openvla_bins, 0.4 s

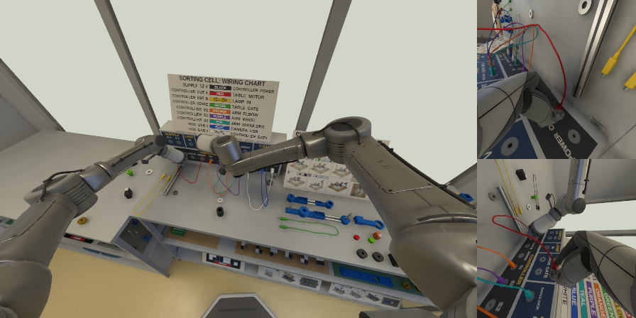R -128 -57 730, 7 -6 100, -97 -25 6, 0, tips 17 38 134, 18 58 135, 7 48 68, -11 46 60. L -328 -5 921, -4 -2 100, -90 -44 -4, 0, tips 17 -41 134, 17 -61 136, 7 -47 74, -11 -44 66. Base. Camera 1500, 0 -72 -69

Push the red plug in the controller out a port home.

128 128 128 128 128 128 0 127 129 128 128 128 128 128 128 128 128 128 128 128 125 130 125 136 137 1 128 129 128 128 128 128 128 128 125 128 127 124 128 128 128
